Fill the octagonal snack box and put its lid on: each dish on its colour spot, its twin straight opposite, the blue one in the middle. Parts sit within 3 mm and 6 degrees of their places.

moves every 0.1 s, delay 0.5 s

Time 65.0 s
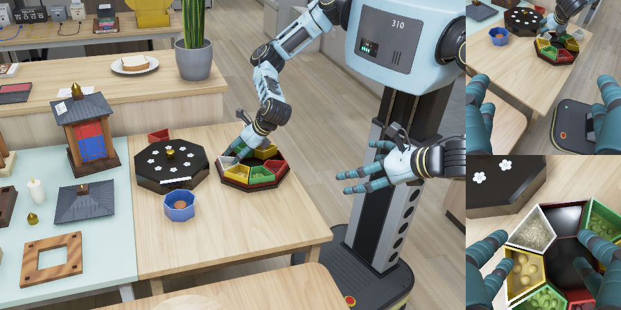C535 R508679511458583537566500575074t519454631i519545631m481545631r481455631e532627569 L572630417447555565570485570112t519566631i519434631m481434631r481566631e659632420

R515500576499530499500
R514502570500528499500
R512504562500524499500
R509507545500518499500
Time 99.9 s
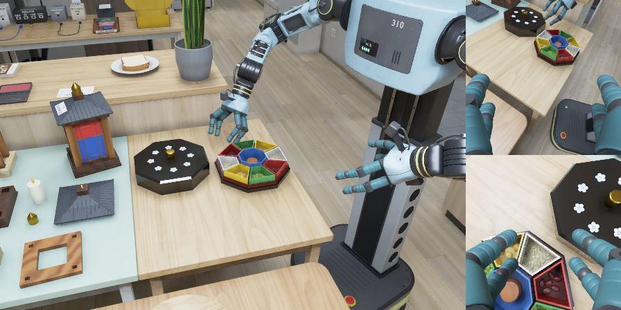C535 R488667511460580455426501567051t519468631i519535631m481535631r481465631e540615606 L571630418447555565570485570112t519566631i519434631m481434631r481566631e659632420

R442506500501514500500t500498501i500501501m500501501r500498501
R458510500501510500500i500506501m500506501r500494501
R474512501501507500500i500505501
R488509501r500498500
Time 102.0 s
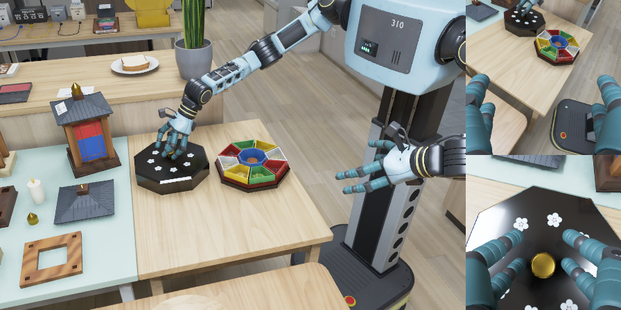C535 R447684511450582472451500587041t519471631i519529631m481529631r481471631e532625576 L572630418447555565570485570112t519566631i519434631m481434631r481566631e659632420

Rm500491501r500509501
Rm500488499r500512499
Rm500487499r500513499
Rm500487498r500513498
Rm500487497r500514497
Rm500486496r500514496
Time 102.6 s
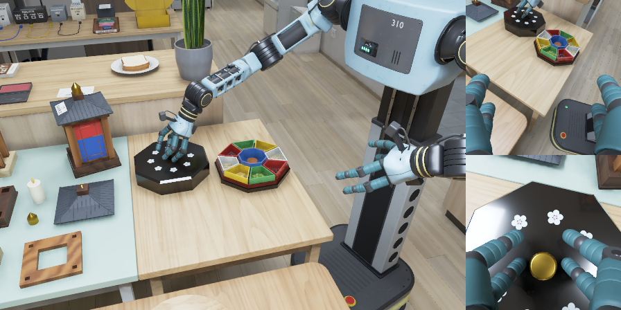C535 R447684511450582472451500587041t519471631i519529631m481529631r481472631e532625576 L572630418447555565570485570112t519566631i519434631m481434631r481566631e659632420

R501499501
hold
hold
R501491501
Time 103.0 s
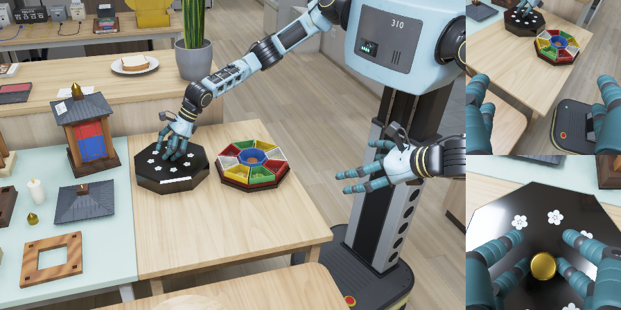C535 R447684511450582472451500587041t519471631i519529631m481519631r481481632e532625576 L572630418447555565570485570112t519566631i519434631m481434631r481566631e659632420

R502481501
R505465501e495491512
R511455501e495488518
R523452501
R535458502
R548471502
R557484502
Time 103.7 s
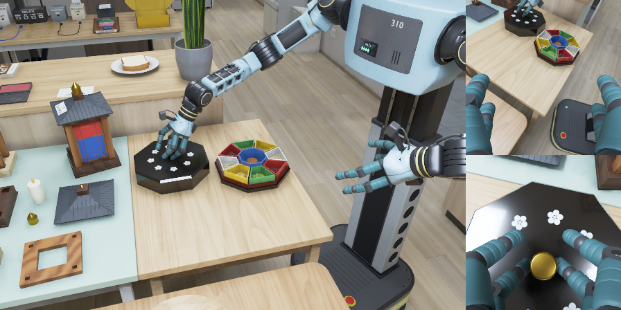C535 R447682511450582472451500587041t519471631i519529631m481519631r481481632e532624578 L571630418447555565570485570112t519566631i519434631m481434631r481566631e659632420

R562494502
R564497502
R565499503500500499500e514499524
R565499503e513498522
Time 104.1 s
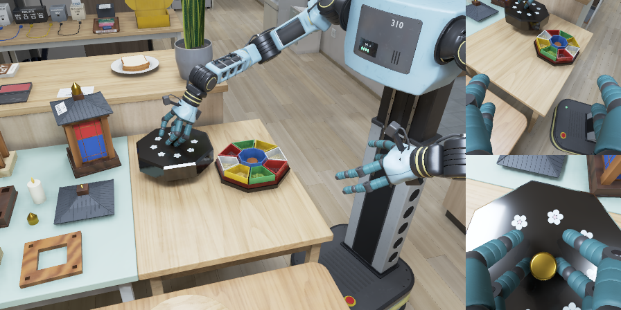C535 R454668511449581472451500587041t519471631i519529631m481519631r481482632e532621587 L571630418447555565570485570112t519566631i519434631m481434631r481566631e659632420

R566499503e513498519
R565499502e513500516
R565499502
R563500503
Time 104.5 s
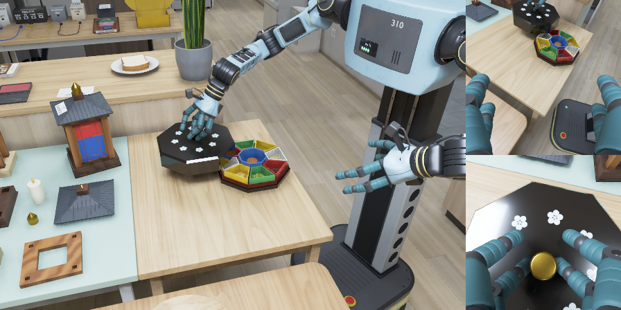C535 R474665512449581472451500587041t519471631i519529631m481519631r481482632e538622596 L572630418447555565570485570112t519566631i519434631m481434631r481566631e659632420

R557503503
R547506502
R534510501
R521511501500500499500
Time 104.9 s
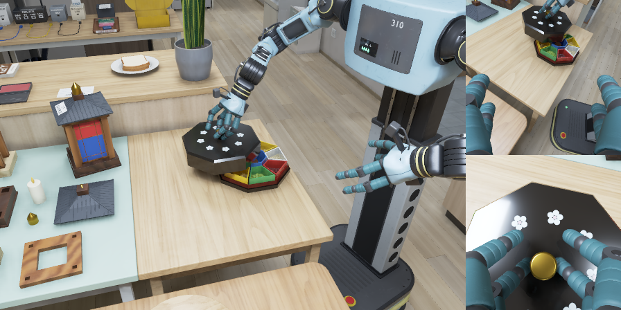C535 R494665512449582472451500587041t519471631i519529631m481519631r481482632e542621602 L572630418447555565570485570112t519566631i519434631m481434631r481566631e659632420

R511508501
R505504501
hold
hold
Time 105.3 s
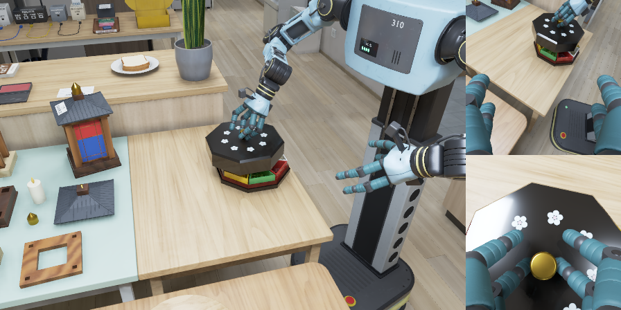C535 R511667512449582472452500587041t519471631i519529631m481519631r481482632e547624604 L572630418447555565570485570112t519566631i519434631m481434631r481566631e659632420

hold
hold
R501501500499500500500
R501503499499500501500
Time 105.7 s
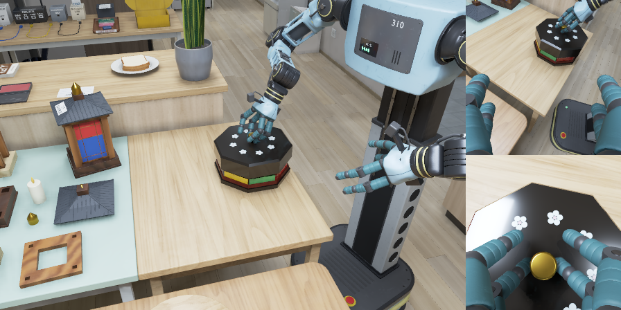C535 R515669512450582472451500587041t519471631i519529631m481519631r481482632e548625604 L571630418447555565570485570112t519566631i519434631m481434631r481566631e659632420

R501505499499501502500
R501506500
R501507500
R501507501
R501506501
R501506501
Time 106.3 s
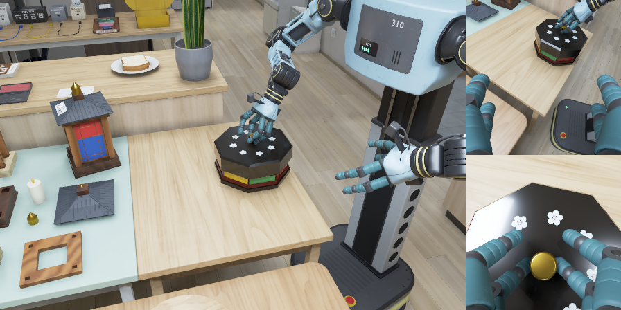C535 R515671512449581471452501588041t519471631i519529631m481519631r481482632e549625604 L572630418447555565570485570112t519566631i519434631m481434631r481566631e659632420

R501506501
R501506501
R501506501e499499500
R501506500e498499500
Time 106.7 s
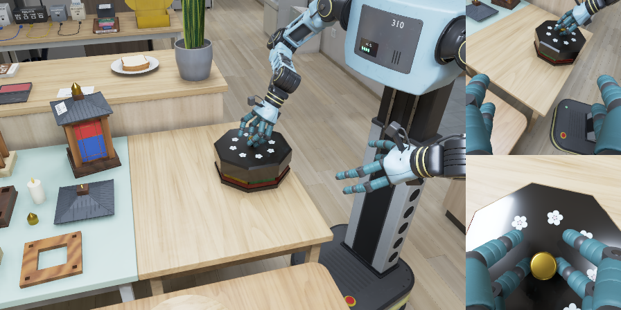C535 R515673512448581472452500588041t519471631i519529631m481519631r481482632e549626604 L572630418447555565570485570112t519566631i519434631m481434631r481566631e659632420

R501506501e499500500
R501507501
R501506501
R501506500
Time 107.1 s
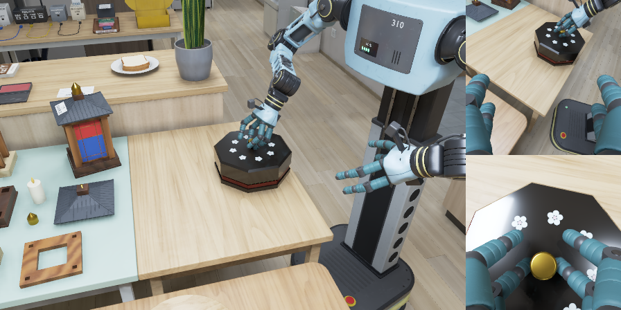C535 R515675512448581472452500588041t519471631i519529631m481519631r481482632e550627604 L572630418447555565570485570112t519566631i519434631m481434631r481566631e659632420

R501506501
R502505501
hold
hold
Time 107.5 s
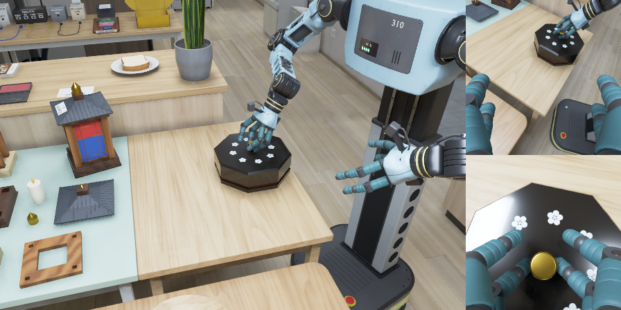C535 R515678512448581472452500588041t519471631i519529631m481519631r481482632e550627603 L572630418447555565570485570112t519566631i519434631m481434631r481566631e659632420

R501500501
hold
hold
R500501501m500491497r500509497
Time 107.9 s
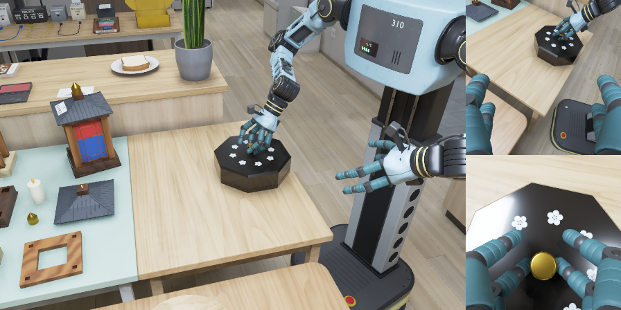C535 R515680512448581472452500588041t519471631i519529631m481519631r481482632e551627603 L572630418447555565570485570112t519566631i519434631m481434631r481566631e659632420

Rm500497499r500503499
Rt500499500i500501500m500501500r500499500
R500500501t500496500i500504500m500504500r500496500
R500499501t500494500i500506500m500507500r500493500
R500497500t500483500i500517500m500527499r500473499
R501490500t500479500i500522500m500539497r500461497
R501480501t500486500i500516500m500527499r500472498
R498465505m500512499r500488499
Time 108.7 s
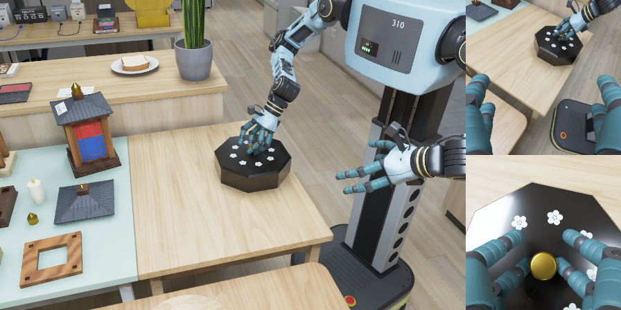C535 R515680512448581472452500588042t519471631i519529631m481519631r481481631e551627603 L572630418447555565570485570112t519566631i519434631m481434631r481566631e659632420

R493452511m500500501r500500501e485476512
R486444523r500502501
R479444534
R473454544m500499500r500501500
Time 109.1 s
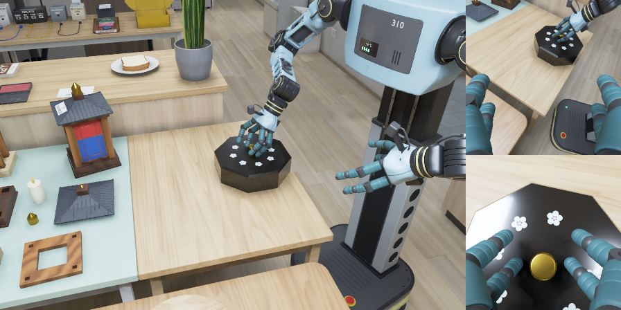C535 R515678512449581472452500588077t519452632i519546632m481546631r481454631e550627603 L572630418447555565570485570112t519566631i519434631m481434631r481566631e659632420

R470466548
R471480546
R475489540e491390506
R482495529e497422499
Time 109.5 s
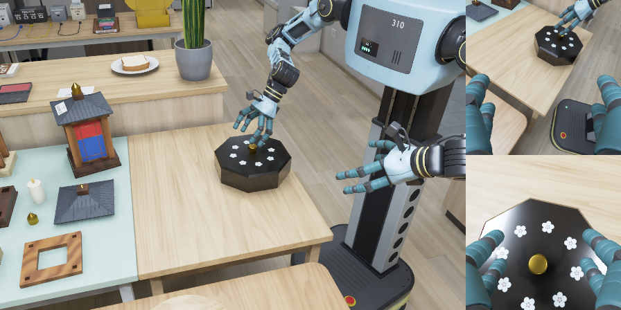C535 R512664516448581471452501588084t519450632i519550631m481551631r481449631e545616610 L572630418447555565570485570112t519566631i519434631m481434631r481566631e659632420

R488498520500500500500e501455496
Re503482500
hold
hold
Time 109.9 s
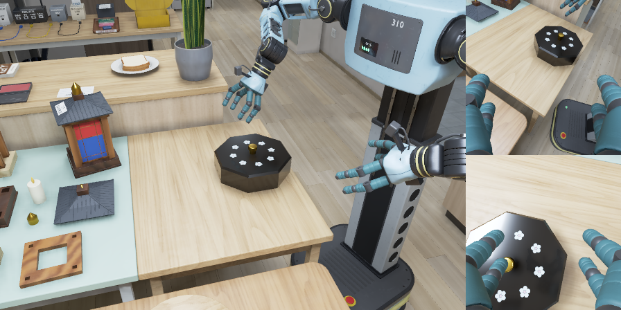C535 R503653531448581471452501588084t519450632i519550631m481550631r481449631e541582619 L572630418447555565570485570112t519566631i519434631m481434631r481566631e659632420

hold
hold
hold
hold
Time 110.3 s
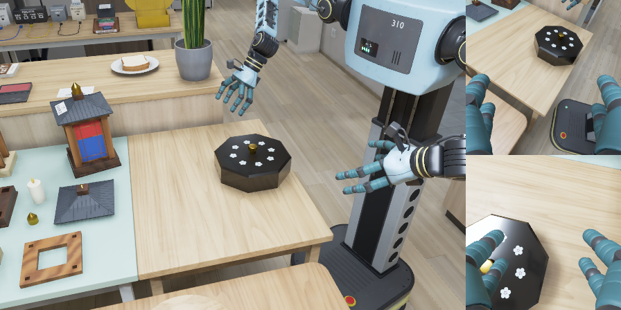C535 R499653537449581471452501588084t519450632i519550631m481550631r481449631e542570618 L572630418447555565570485570112t519566631i519434631m481434631r481566631e659632420

hold
hold
hold
hold
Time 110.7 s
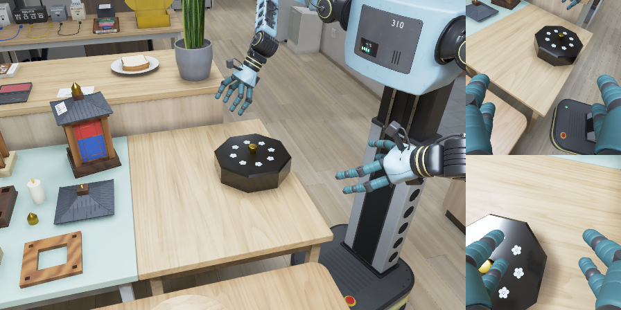C535 R499653537449581471452501588084t519450632i519550631m481550631r481449631e542571618 L572630418447555565570485570112t519566631i519434631m481434631r481566631e659632420

hold
hold
hold
hold
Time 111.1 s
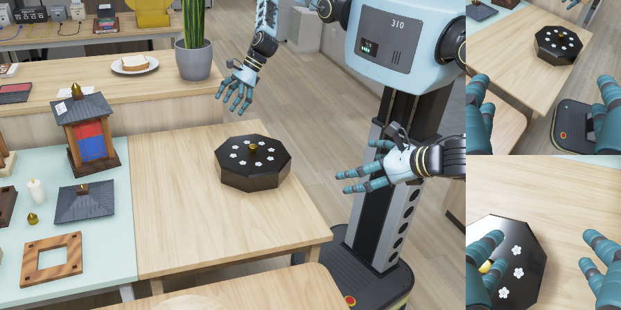C535 R499653537448581471452501588084t519450632i519550631m481550631r481449631e542571618 L572630418447555565570485570112t519566631i519434631m481434631r481566631e659632420

hold
hold
hold
hold
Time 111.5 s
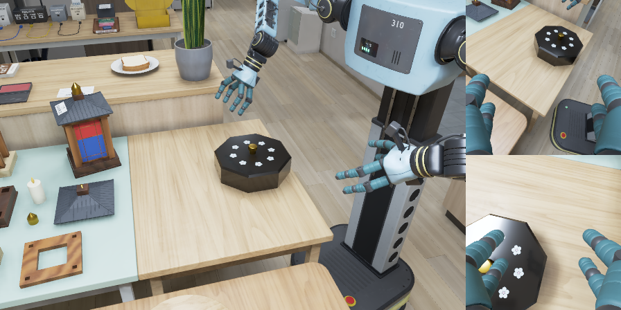C535 R499653537448581471452501588084t519450632i519550631m481550631r481449631e542571618 L572630418447555565570485570112t519566631i519434631m481434631r481566631e659632420

done
